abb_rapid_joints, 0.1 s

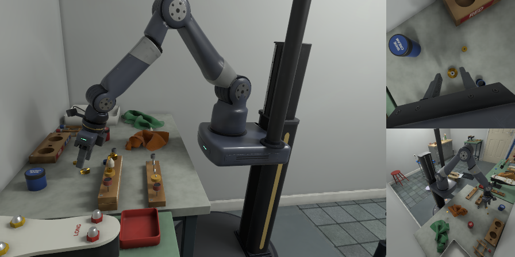R joints -16 53 82 -18 30 -138, 600 115 848, 30 -7 -95, -21 -98 1, 45. Torso joints 525. Base. Camera 430 864 1242, -23 -91 -35, -97 22 8
MoveAbsJ [-15.9,53.3,82.1,-17.7,30.1,-137.7], vmax, fine, tool0;
g_MoveTo 45.3;
Set_torso [525.0];
Set_base [0.0,0.0,0.0];

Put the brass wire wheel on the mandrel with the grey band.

MoveAbsJ [-15.6,55.7,81.3,-18.5,28.4,-137.0], vmax, fine, tool0;
Set_base [0.1,0.0,0.0];
